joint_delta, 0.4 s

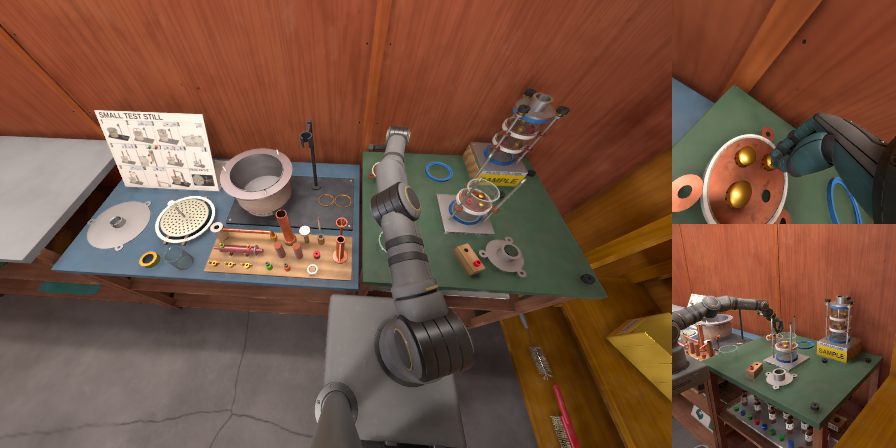R joints -17 75 -48 40 45 41 5, 725 -8 40, 0 0 -100, 96 -28 0, 0, tips 12 34 104, 17 42 105, 3 42 105. Torso joints 508. Base. Camera 10 163 667, 54 3 -84, 6 -100 0

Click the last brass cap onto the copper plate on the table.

R508527508487501482505500t501504499i500497499m500500500 B500500500
